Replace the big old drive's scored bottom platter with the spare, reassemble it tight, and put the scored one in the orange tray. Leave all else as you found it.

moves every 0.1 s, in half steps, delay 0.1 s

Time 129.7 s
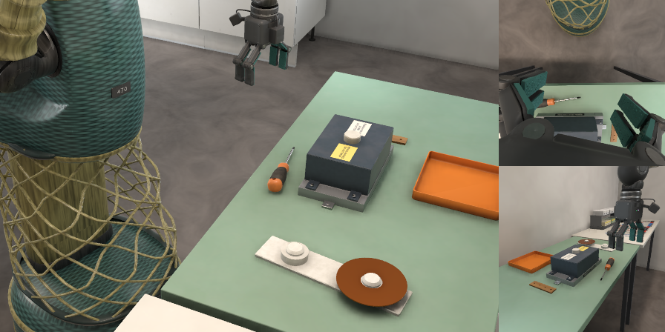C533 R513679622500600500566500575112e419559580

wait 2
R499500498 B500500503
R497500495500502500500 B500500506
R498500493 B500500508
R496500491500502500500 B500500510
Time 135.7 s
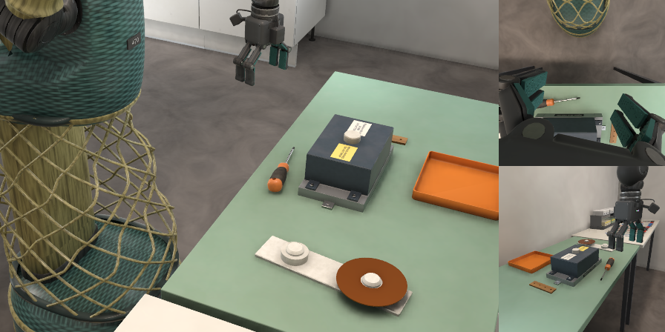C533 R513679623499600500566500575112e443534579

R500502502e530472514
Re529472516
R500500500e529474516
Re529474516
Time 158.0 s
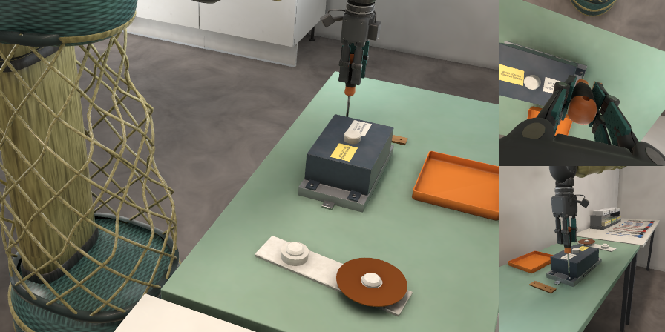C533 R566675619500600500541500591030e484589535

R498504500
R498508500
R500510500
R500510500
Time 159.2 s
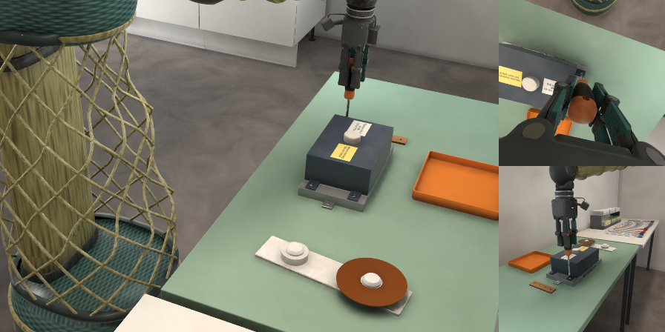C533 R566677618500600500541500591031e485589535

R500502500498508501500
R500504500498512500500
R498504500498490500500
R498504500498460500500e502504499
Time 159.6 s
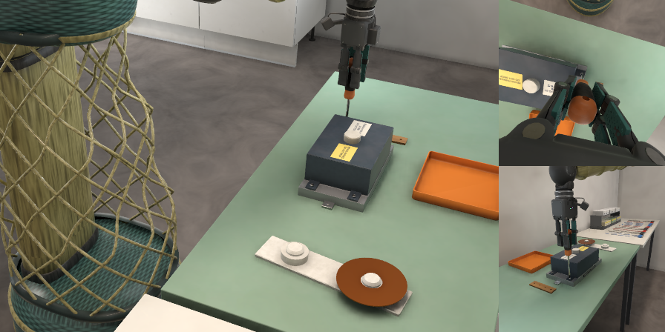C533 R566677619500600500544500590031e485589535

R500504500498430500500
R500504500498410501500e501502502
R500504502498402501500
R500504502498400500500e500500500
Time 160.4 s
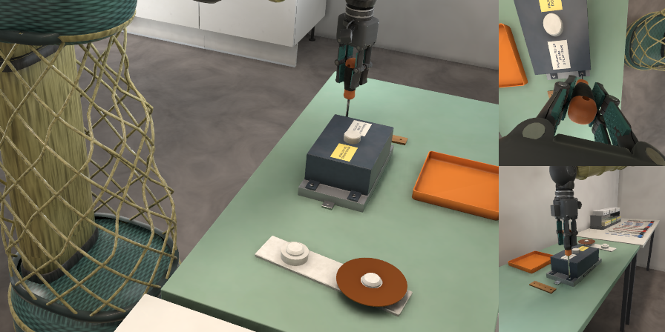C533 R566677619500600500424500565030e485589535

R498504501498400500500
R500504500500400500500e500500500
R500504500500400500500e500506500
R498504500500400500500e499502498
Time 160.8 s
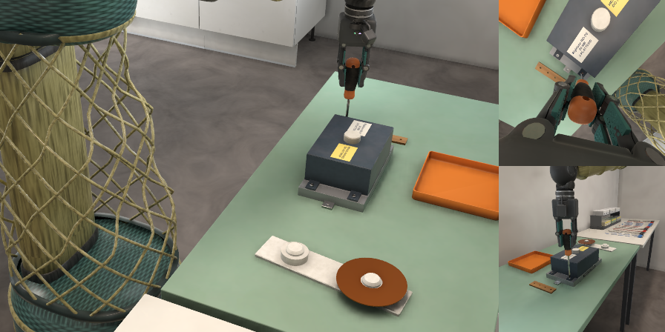C533 R566677619500600500400500496030e485588535

R498504500500400500500
R498504500500400500500
R498504500500402500500
R500504500498402500500
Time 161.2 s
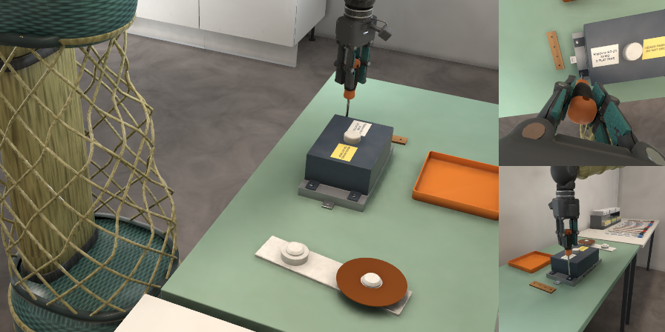C533 R566677619500600501430501429030e485587535

R500504500498400500500
R500504500500400500500e496532491
R500504498500400500500e491540487
R499504498500400500500
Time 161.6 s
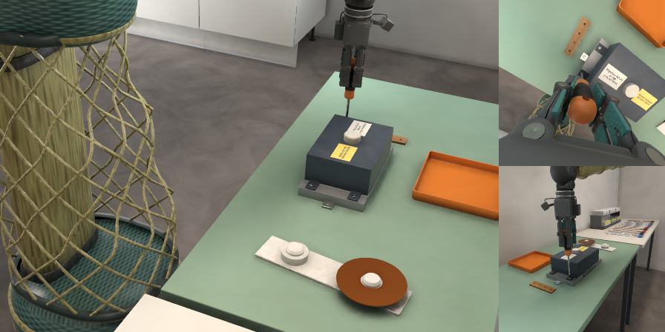C533 R565677619500600500498500400031e485587535

R500504498500408500500
R500504502498442500500
hold
R500504500500498502500
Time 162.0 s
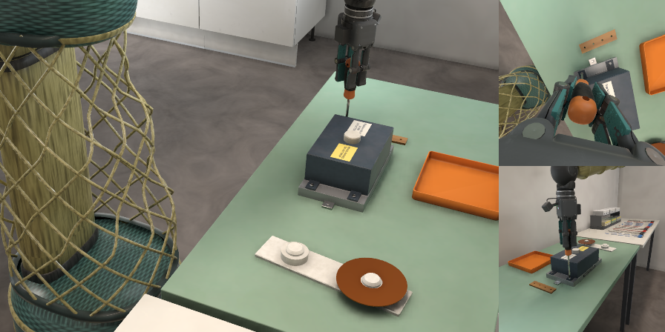C533 R565677619500600500550500413030e485587535

hold
hold
R500498502
R500494502500506500500e499512496
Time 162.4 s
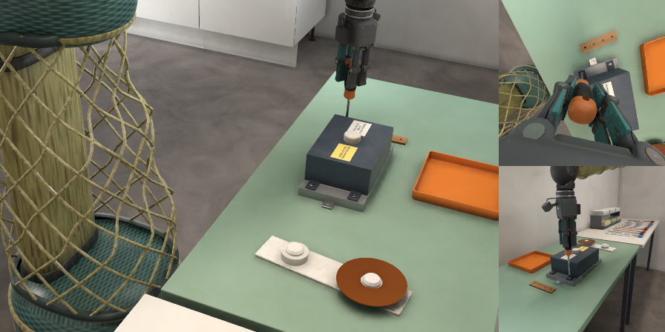C533 R566677618500600501550500413030e485587535

R500494502500540500500e499512498
R500498502500576500500e499504498
R500498502500592500500e502500499
R500500502500598500500e500500500
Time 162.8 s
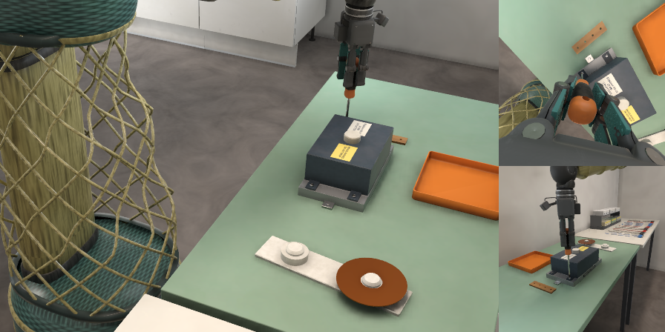C533 R565676619500600500514500401030e485588535

R501500502500600500500e500498500
R500500502500600500500e500500500
R500498500500600500500e500498500
R500498500500600500500e500498500
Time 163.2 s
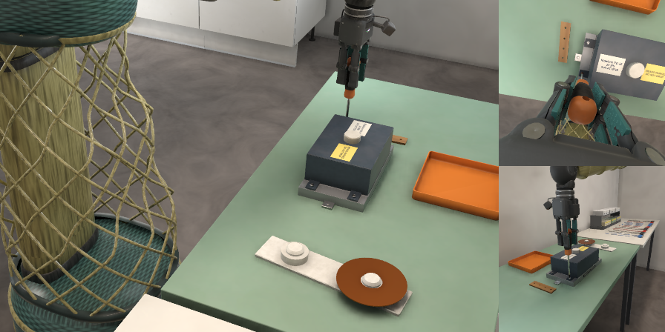C533 R566676619500600500442500418030e485588535

R500500502500600500500e498502500
R501500502500600500500
R502498500500600500500e504498501
R500498500500600500500e500504500
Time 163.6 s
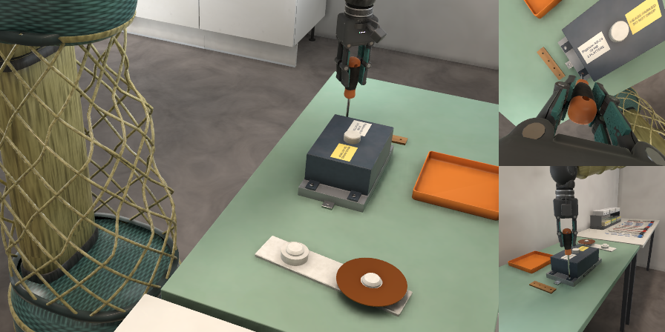C533 R566676619500600500402500480030e485587535

R500500500500600500500
R500500500500600500500e502498500
R500498500500602500500e502506499
R500498500500602500500
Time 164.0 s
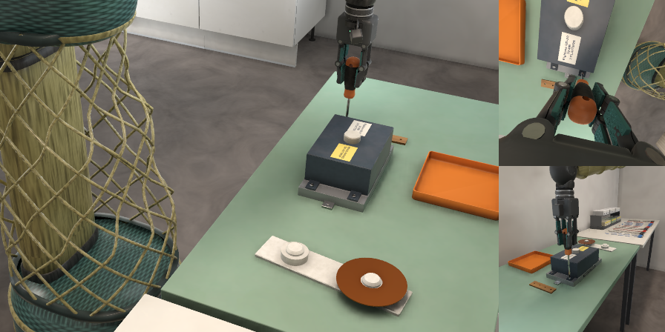C533 R566676619501600499416501554030e485587535

R500498498500600500500e502498500
R500500500500600500500e501506502
R500500500500600500500
R500500500500600500500e500498498
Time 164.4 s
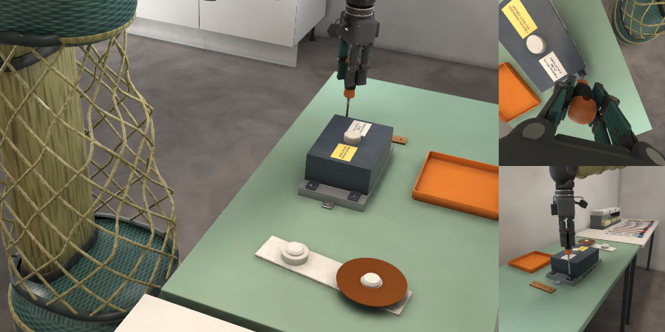C533 R566676619500600499476501597030e485588535

R500500500500600500500e497508497
R500500500500600500500
R500498500500600500500e500496500
R498500500500600500500e500504500
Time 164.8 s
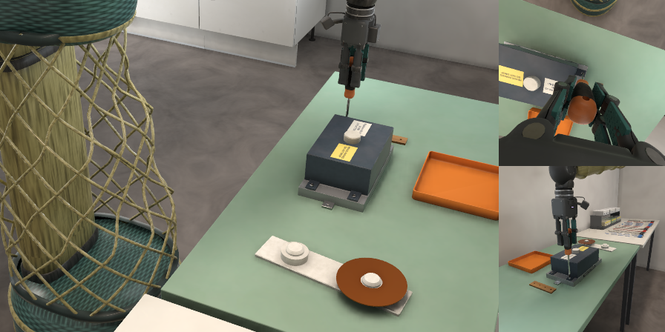C533 R566676618500600499550501587030e485588536

R498500500502596500500e499502498
R498502500502570500500
R500506500500534500500e498506500
R500506502500496502500
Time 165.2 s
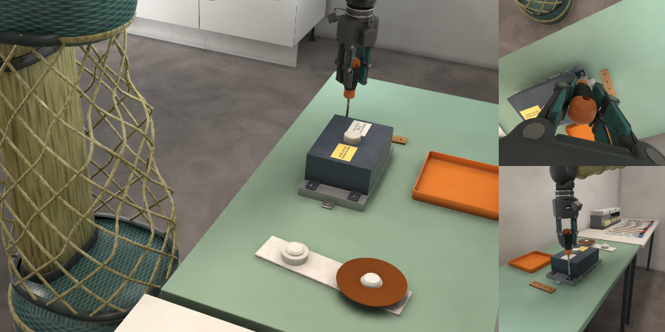C533 R566677618500600500590500544030e485588535

R500504502500464502500
R500504500500432500500
R500504500500408500500
R500504500500398500500
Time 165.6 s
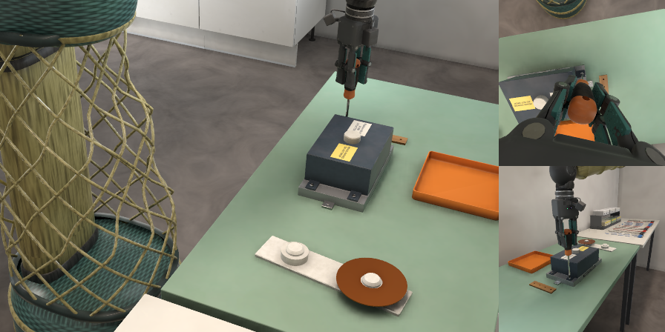C533 R566677618500600500570500572030e485587536

R500504502498396500500
R500504502498396500500
R500504502498396500500
R500504500500396500500
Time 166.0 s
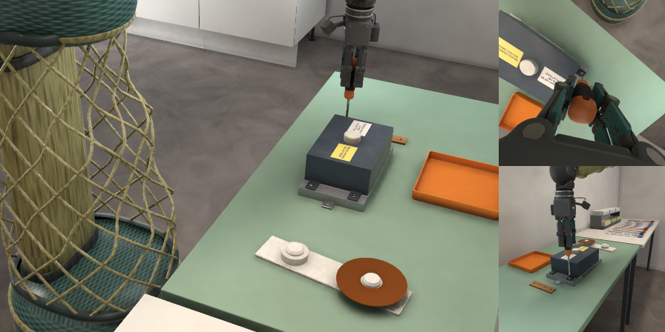C533 R566677619500600500501500600030e486583537

R500504502500396500500
R500504502498396500500
R500504502498396500500
R500504502498396500500
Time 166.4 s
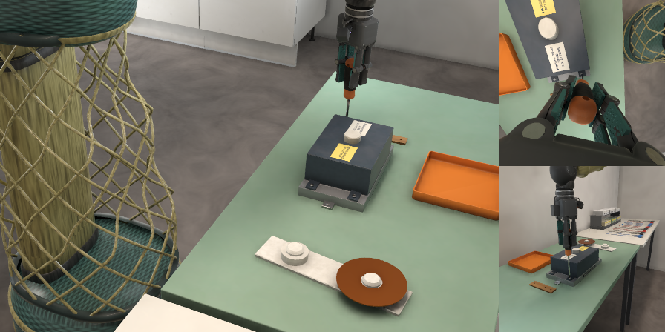C533 R566677619500600500431500572030e486580537

R500504502498396500500
R500504502500394500500
R500504500500396500500e488584474
R498504500500396500500e484588473
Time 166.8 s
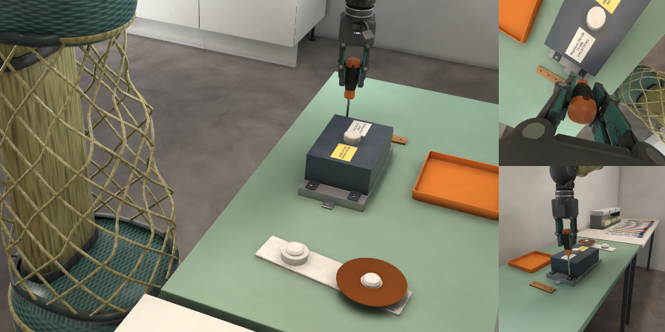C533 R566677619500600500400500503030e487577538

R499506496500394498500e491538487
R498504500500394500500e499504498
R499504504498396500500
R500504502498396500500
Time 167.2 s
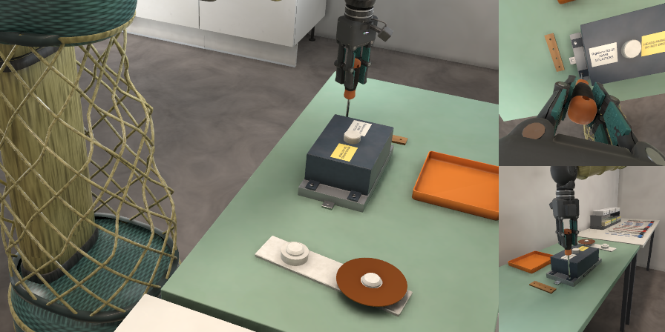C533 R566677619501600500426501432030e485588535

R500504500500398500500e499508496
R498504500500398500500e494520492
R498504500500398500500
R500504500500398502500
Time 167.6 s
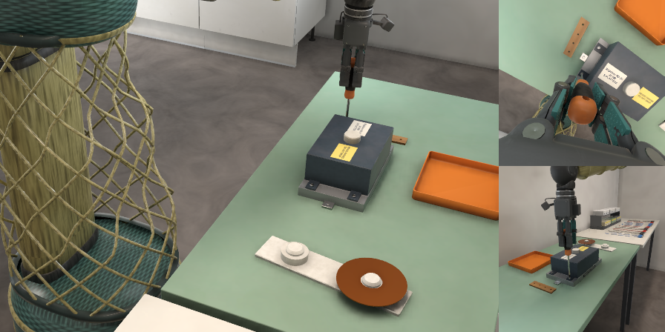C533 R566677619501600500495500400030e485588535

R500504500500402502500
R500504500500436502500
R498504500500476500500
hold
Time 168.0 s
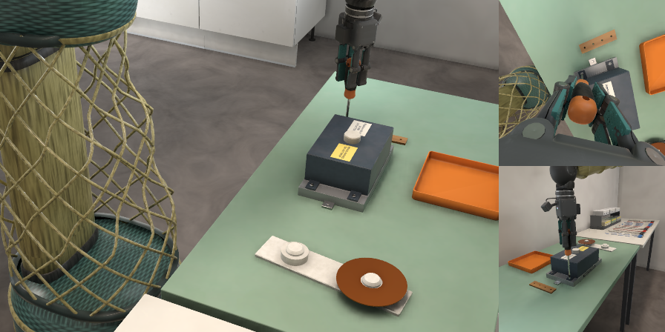C533 R566677619500600500549500413030e485585536

hold
R500498500e499522496
R500494500500506502500e495520495
R500496500500538500500e499506498
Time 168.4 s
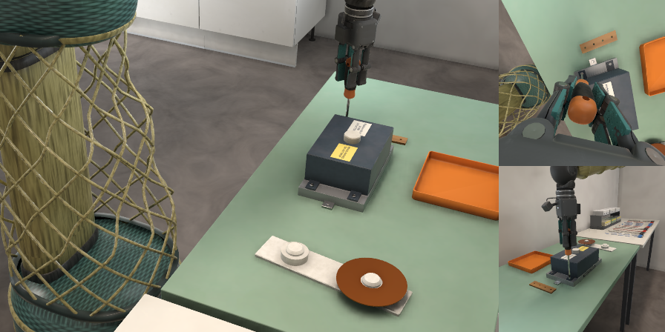C533 R566677619500600500549500413030e485587535

R500498502500574500500e500498500
R499500504500594500500e502500500
R501498502500600500500e500496500
R500500502500600500500e502498500
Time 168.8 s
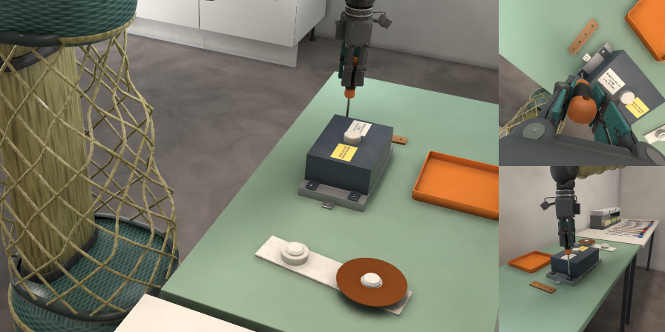C533 R566676619500600500495500400030e485588535

R500498502500600500500e502498500
R500498502500600500500e502500500
R502498500500600500500e502498500
R502500500502600500500e500500500
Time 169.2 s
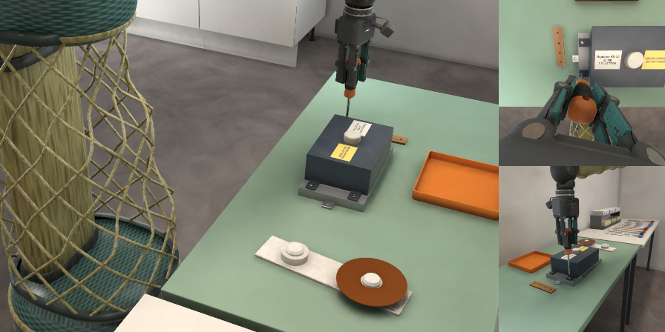C533 R566676619501600500428500431030e485587535

R500500500502600500500e500498498
R500500500500600500500e502500500
R500498500500600500500e503500503
R500498502500600500500e503500503
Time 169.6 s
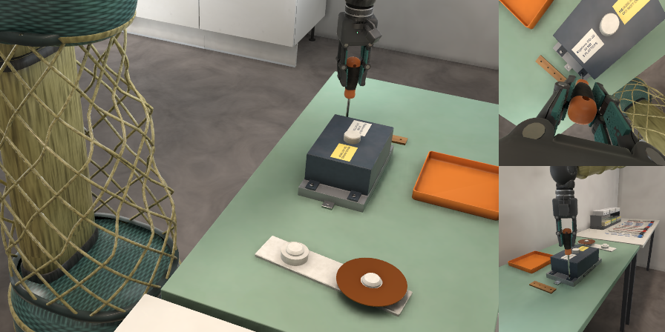C533 R566676619501600500400501499030e485587535

R500498500500600500500e503500503
R500500500500600500500e502500500
R500500500500602500500e502500500
R500500500500600500500e502500500
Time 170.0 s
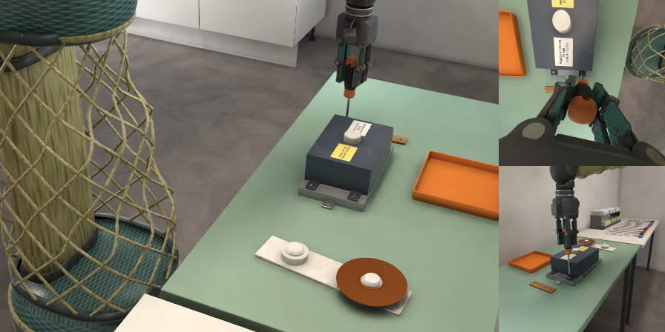C533 R566676619501600500427501569030e485587535

R500498500500600500500e500500500
R500498500500600500500
R500500500502600500500e502500500
R500500500502600500500e500506500
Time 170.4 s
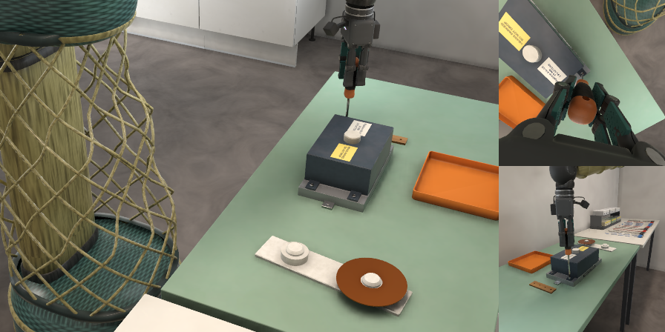C533 R566676619500600499494501600030e485587536

R499500498500602502500e500504500
R499498498500600502500e500500500
R500498500500600500500e502500500
R500500502500596500500
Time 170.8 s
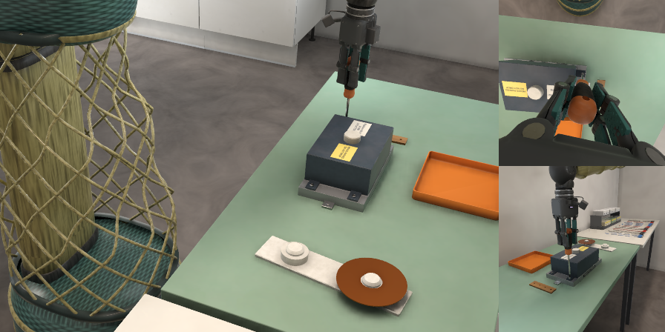C533 R566676618499600500565501576030e485587535

R500504502500570500500e500500498
R500506500500534500500
R498506500500496500500
R500504500500464500500e502502500
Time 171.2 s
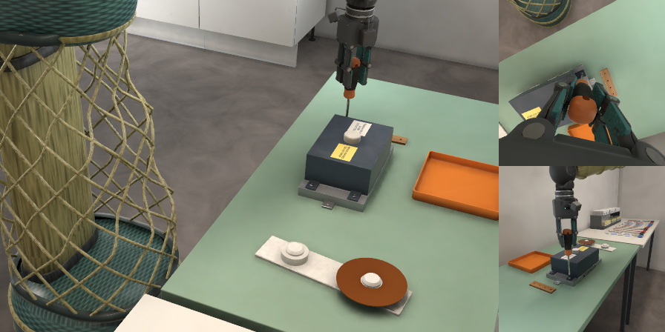C533 R566677618500600500590500543030e485587536

R500504500500432500500e500504500
R500504500500408500500e501504502
R500504500498398500500e503502503
R500504502498396500500e504504501
